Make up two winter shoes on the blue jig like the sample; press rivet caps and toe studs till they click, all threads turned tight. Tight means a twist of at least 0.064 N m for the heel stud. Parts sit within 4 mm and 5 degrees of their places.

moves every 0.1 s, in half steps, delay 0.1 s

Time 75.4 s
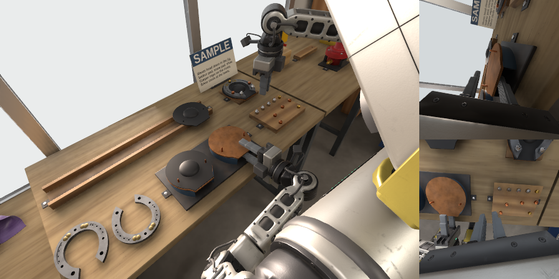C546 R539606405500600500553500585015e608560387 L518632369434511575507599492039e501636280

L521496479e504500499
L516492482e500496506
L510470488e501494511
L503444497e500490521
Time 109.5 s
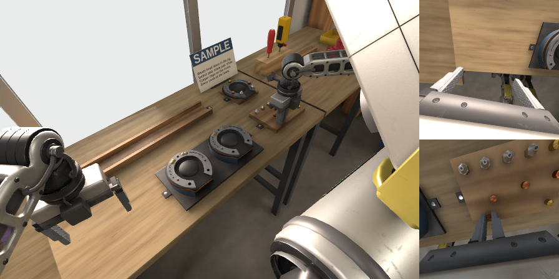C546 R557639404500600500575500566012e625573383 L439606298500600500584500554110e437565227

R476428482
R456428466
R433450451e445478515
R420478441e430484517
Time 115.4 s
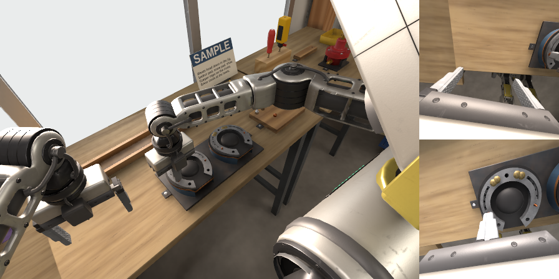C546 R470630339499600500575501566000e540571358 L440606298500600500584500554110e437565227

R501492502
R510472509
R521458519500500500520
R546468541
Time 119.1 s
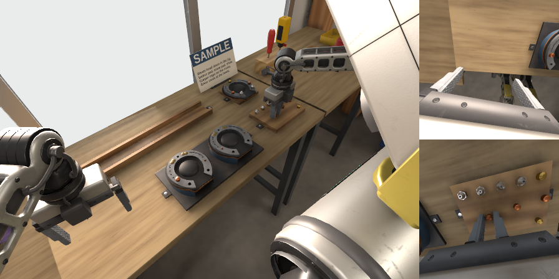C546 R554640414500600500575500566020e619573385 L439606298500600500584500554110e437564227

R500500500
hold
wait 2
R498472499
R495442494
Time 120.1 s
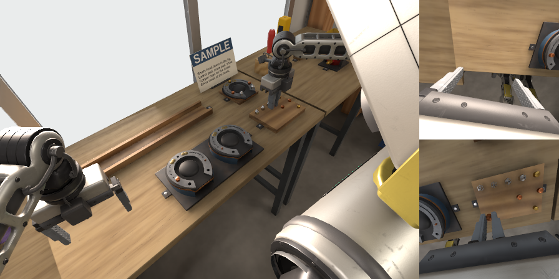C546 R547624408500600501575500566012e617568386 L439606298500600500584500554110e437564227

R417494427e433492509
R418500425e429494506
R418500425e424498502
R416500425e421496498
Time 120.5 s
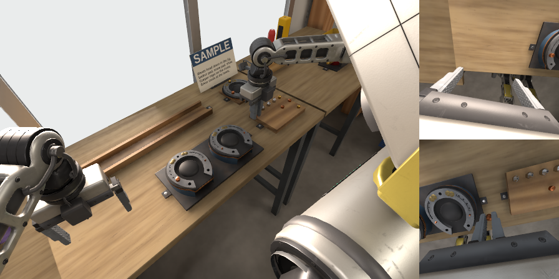C546 R529623392500600500575499566012e603566388 L439606298500600500584500554110e437564227

R415500427
R418500425
R418498425
R418500425
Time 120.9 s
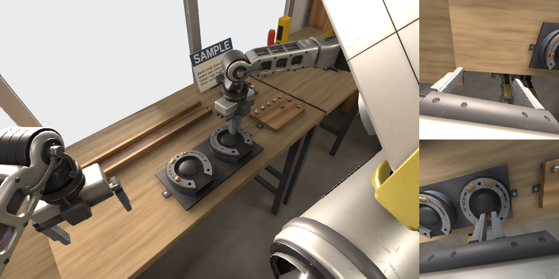C546 R511622375500600500575499566012e584566386 L439606298500600500584500554110e437565227

R419502428
R422502431
R439500446
R457500462
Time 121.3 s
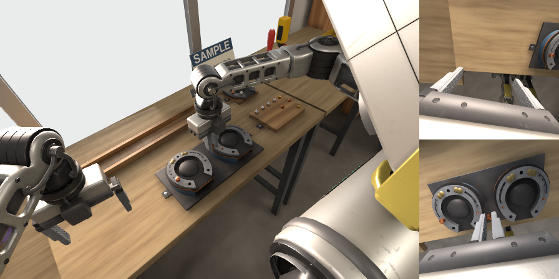C546 R493623360501600500575499566012e565566379 L439606298500600500584500554110e437565227

R479500481
hold
hold
hold
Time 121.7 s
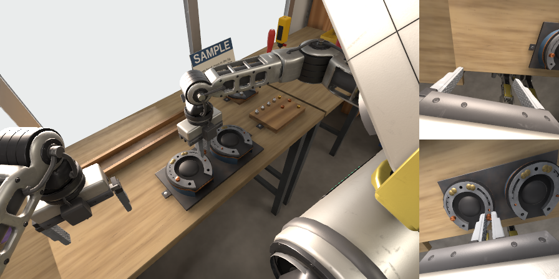C546 R489623356500600500575500566012e559566375 L439606298500600500584500554110e437565227

hold
hold
R500516500
R501532498
R501536498
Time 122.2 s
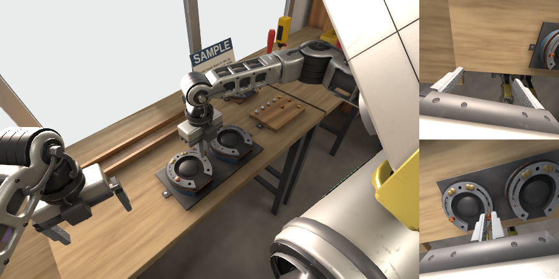C546 R489625356500600500575500566012e559567376 L439606298500600500584500554110e437565227

R500530500
R500524500
R500518500
R500512500500502500500
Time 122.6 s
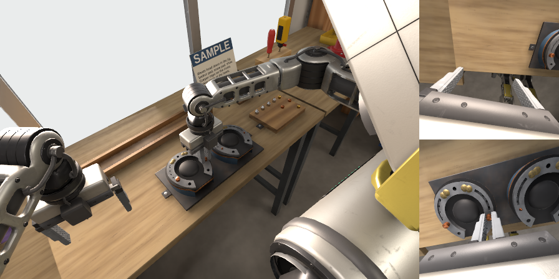C546 R489631356500600500575500566012e559570375 L439606298500600500584500554110e437565227

hold
hold
R502504501
R502500501500500500510
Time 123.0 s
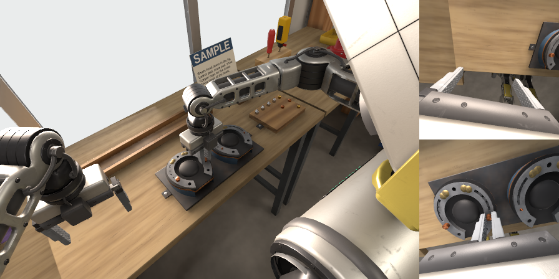C546 R489631356500600500576500565012e559571375 L439606298500600500584500554110e437565227

R500500500500500500508
hold
R500500500
R500498500
R500488500
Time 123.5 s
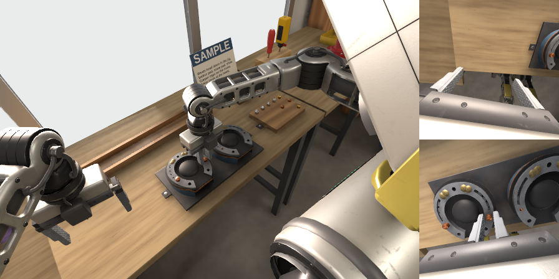C546 R489631356500600500576500565020e559571376 L439606298500600500584500554110e437565227

R500480500
R502486501
hold
R500498500
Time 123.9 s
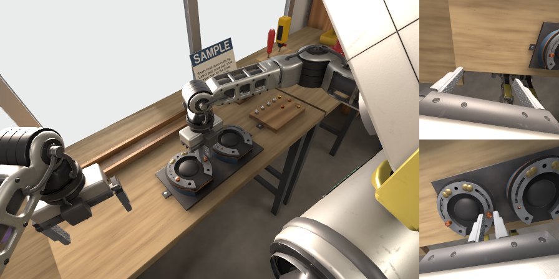C546 R490628356500600500576500565020e559569376 L439606298500600500584500554110e437565227

R498498499500500500480
hold
hold
hold
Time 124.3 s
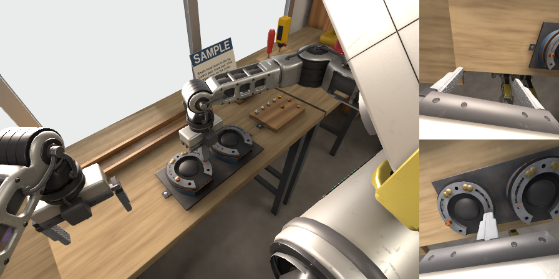C546 R489628356500600500576500565000e559569376 L439606298500600500584500554110e437565227

R500502500
R500508500
R500514500
R500518500
R502526501
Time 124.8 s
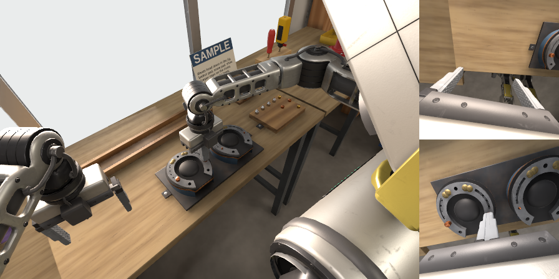C546 R489629356500600500576500565000e559570376 L439606298500600500584500554110e437565227

R502534501
R502542501
hold
hold
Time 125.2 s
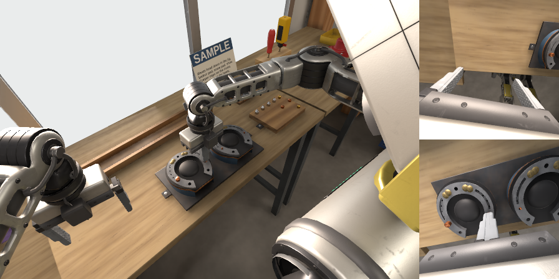C546 R489630356499600501576501565000e559570376 L439606298500600500584500554110e437565227

hold
R502542501
R502536501
R502516501
R503490503
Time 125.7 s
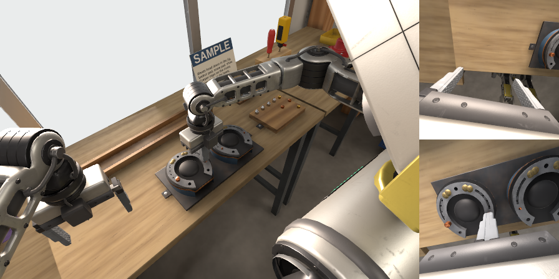C546 R489630356499600501576500565000e559570376 L439606298500600500584500554110e437565227

R512472510
R523460519500500500520
R546470543
R566484566
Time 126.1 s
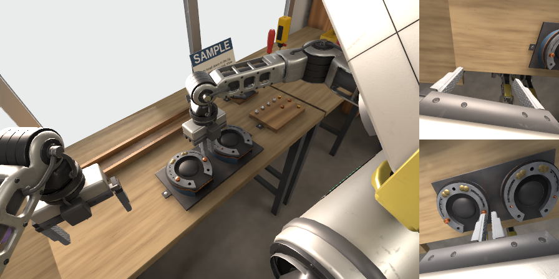C546 R493624359500600500576500565020e561567377 L439606298500600500584500554110e437565227

R578494573
R580498574
R580500576
R580502576
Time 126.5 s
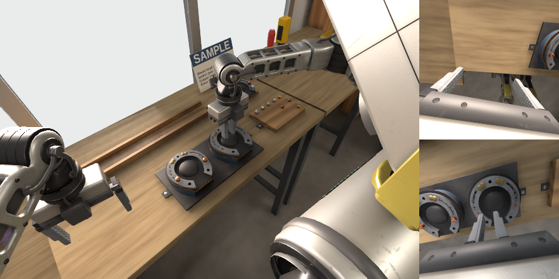C546 R510622375500600500576500565020e579566385 L439606298500600500584500554110e437565227

R580502576
R580500576
R580500576e577496502
R580502576e570492498
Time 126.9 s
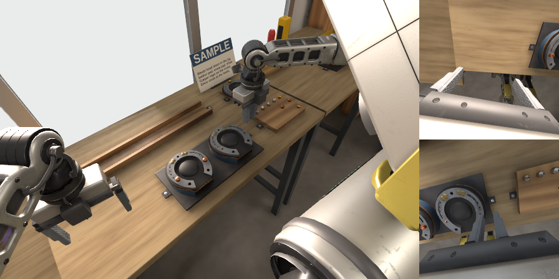C546 R528622392500600500576500565020e598567388 L439606298500600500584500554110e437565227

R580502576
R580500576
R578498575
R578502573
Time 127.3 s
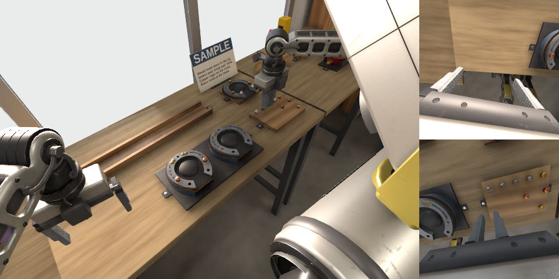C546 R546622409500600500576500565020e613566387 L439606298500600500584500554110e437565227

R576512573
R572520567
R550530548500500500500
R526534524
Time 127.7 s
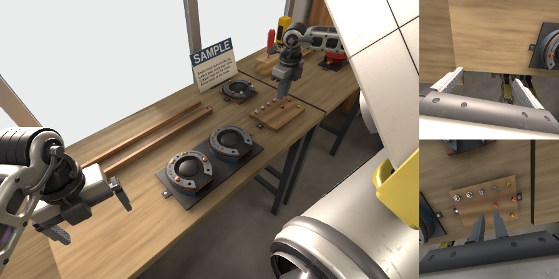C546 R562625424500600500576500565020e621568385 L439606298500600500584500554110e437565227

R510524509
R501508502
hold
hold
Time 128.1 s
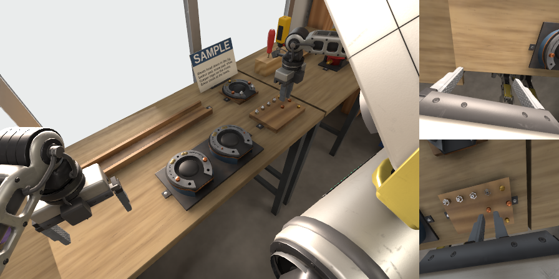C546 R564629426500600500576500565020e623570384 L439606298500600500584500554110e437565227

hold
R498524499
R498546499
R500550500
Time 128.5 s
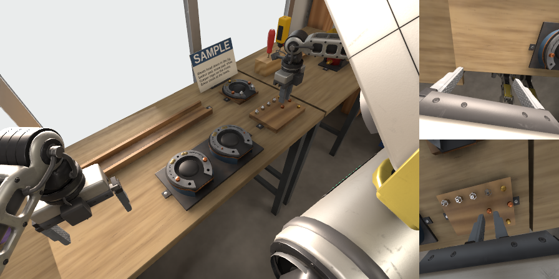C546 R563633426500600500576500565020e622570384 L439606298500600500584500554110e437565227

R500536500
R500518500
R500506500
hold
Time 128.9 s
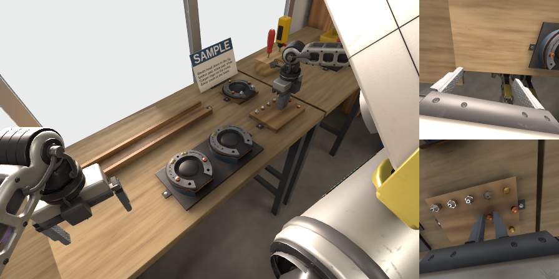C546 R563639426500600500576500565020e622573384 L439606298500600500584500554110e437565227

R500500500500500500480
hold
hold
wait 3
R500472500
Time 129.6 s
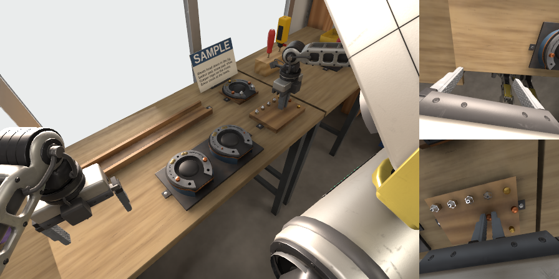C546 R563640426500600500576500565012e622573384 L439606298500600500584500554110e437565227

R495442494
R479426479
R459430461e488470507
R440452442e475478507
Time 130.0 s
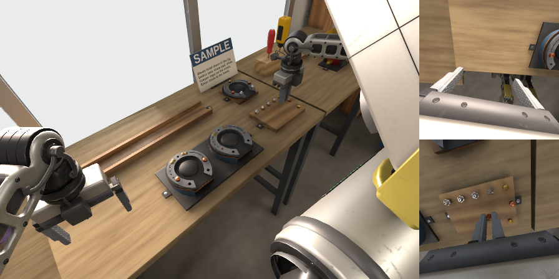C546 R562629424500600500576500565012e622570384 L439606298500600500584500554110e437565227

R427478430e462486509
R422494427
R420498426
R420500424
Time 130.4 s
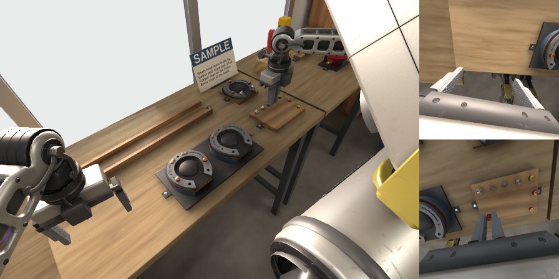C546 R547622410500600500576500565012e615566386 L439606298500600500584500554110e437565227

R421502422
R422502425
R422500425
R422498425
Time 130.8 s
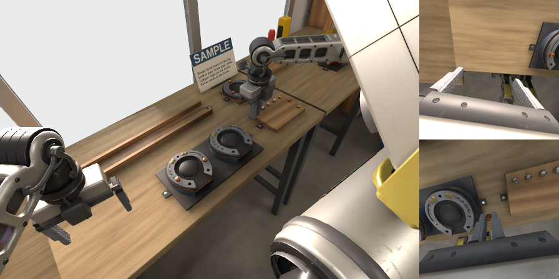C546 R529623393500600500576500565012e601567388 L439606298500600500584500554110e437565227

R422500425
R422500427
R426500432
R443500446
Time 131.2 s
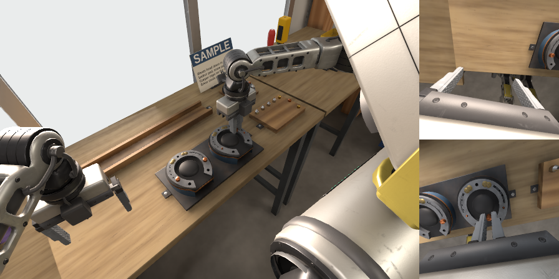C546 R512623376500600500576500565012e583567386 L439606298500600500584500554110e437565227

R461500461
R479500481
hold
R500500500
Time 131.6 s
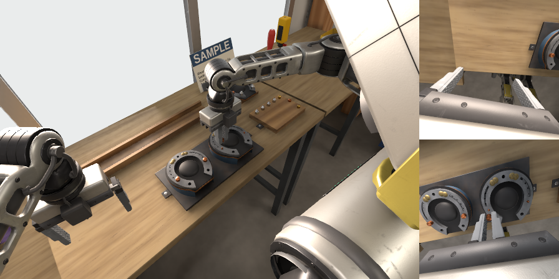C546 R502623368500600500576500565012e573567383 L439606298500600500584500554110e437565227

hold
R502502501
R502516501
R502532499500498500500e499506502
R502534499e498508499
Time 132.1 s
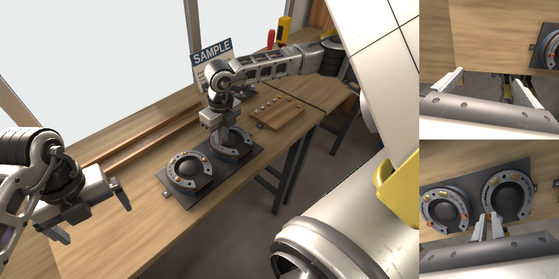C546 R502624368500600500576500565012e573568383 L439606298500600500584500554110e437565227

R502530501
R500526500
R500520500
hold
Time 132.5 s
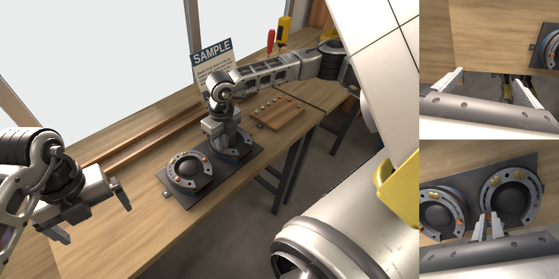C546 R503631367500600500575500566012e573570383 L439606298500600500584500554110e437565227

hold
hold
R502504501
R502502501499500498510
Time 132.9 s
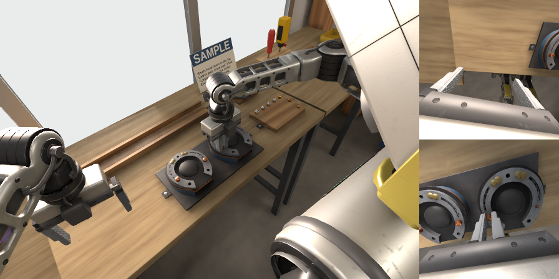C546 R503631367500600500575500566012e573570383 L439606298500600500584500554110e437565227

R500500500499500498508
R501498498500500500500
R501488498
R500480500
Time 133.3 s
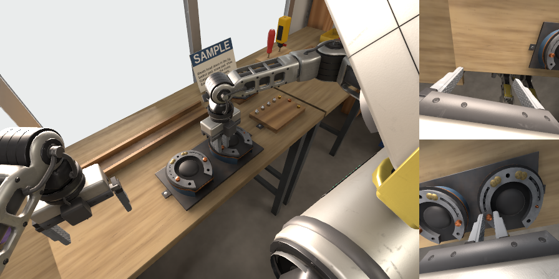C546 R503631367500600500575500566020e573570383 L439606298500600500584500554110e437565227

R500484500
hold
hold
R499500502500500500480
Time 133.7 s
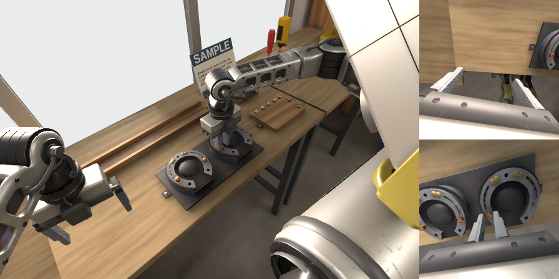C546 R503628367500600500575500566020e573569383 L439606298500600500584500554110e437565227

hold
R500500500
hold
hold
R500506500
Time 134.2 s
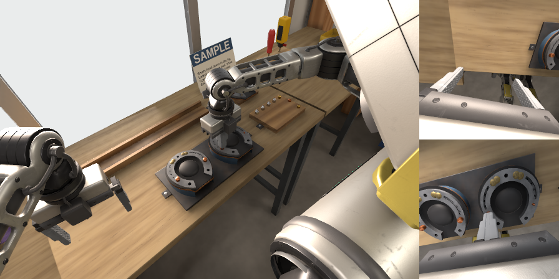C546 R503628367500600500575500566000e573569383 L439606298500600500584500554110e437565227

R500514500
R500520500
R500526500
R502534501
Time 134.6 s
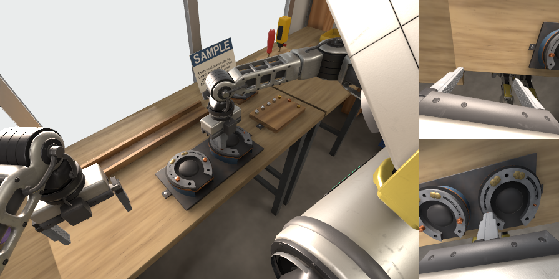C546 R503629367500600500575500566000e573569383 L439606298500600500584500554110e437564227

R502542501
hold
hold
hold
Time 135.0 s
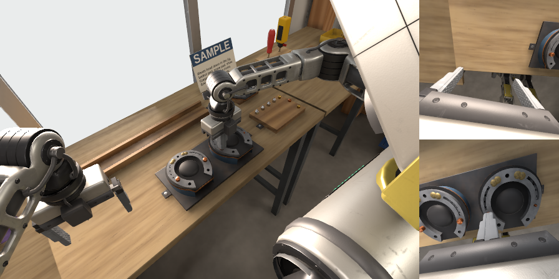C546 R503630367499600501575500566000e573570383 L439606297500600500584500554110e437564227

R502516501
R504492501
R510472507
R520460518500502500520
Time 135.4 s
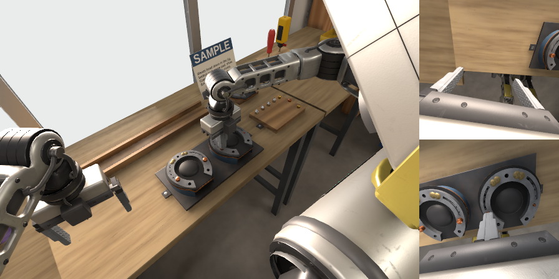C546 R503628368501600500575500566000e573569383 L439606298500600500584500554110e437565227

R541468539500504500500
R563484562500506500500
R574494574500506500500
R576498575500506500500
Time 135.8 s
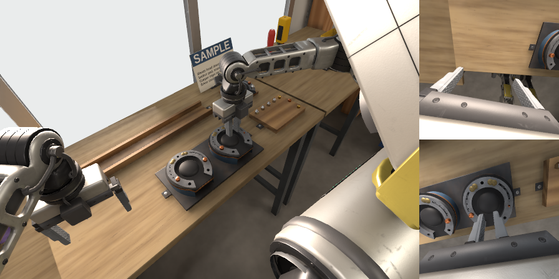C546 R514623378500600500577500563020e583566386 L439606298500600500584500554110e437565227

R576500575500506500500
R576502575500506500500
R576502575500506500500
R576500575501506498500
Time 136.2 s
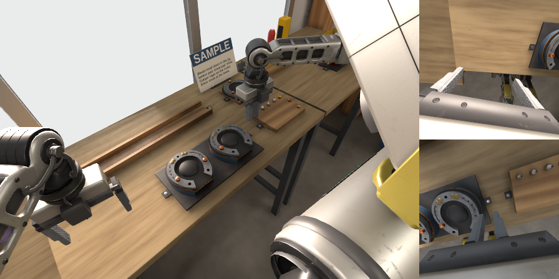C546 R530623394500600500580500560020e600567388 L439606298500600500584500554110e437565227

R576500575501506498500
R576500575500508500500
R578500575500508500500e547494491
R578500575500506500500
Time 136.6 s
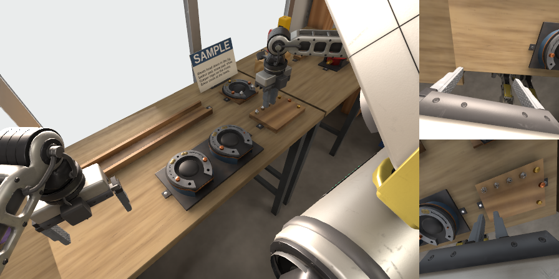C546 R547622411500600500583500555020e614567386 L439606298500600500584500554110e437565227

R576500575500506500500
R574504574501506498500
R573512572502506499500
R568520566502506501500
